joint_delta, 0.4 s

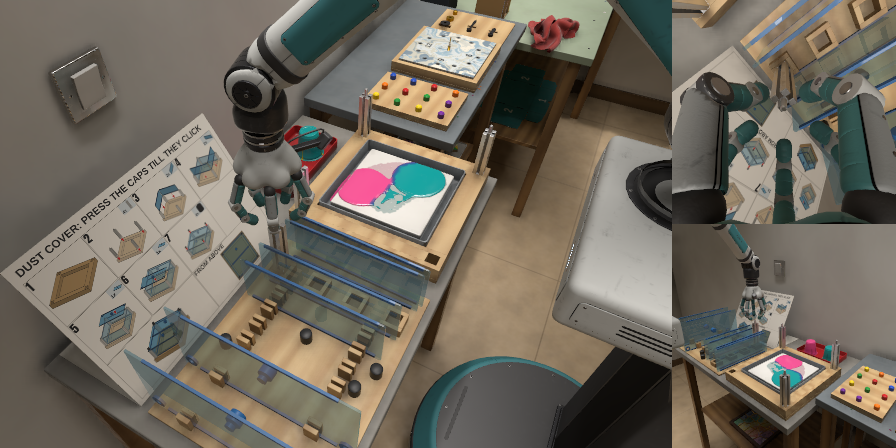R joints -16 40 93 0 46 -75, 617 165 177, 0 0 -100, -2 100 0, 55, tips 0 -36 146, 35 -11 146, 21 29 146, -21 29 147, -34 -11 147. Torso joints 781. Base. Camera 239 626 777, 33 -59 -73, -87 -49 0

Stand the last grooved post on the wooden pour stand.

R500524499500477505490t500505500i496501500m498496500r503496500l505502500 B500500500
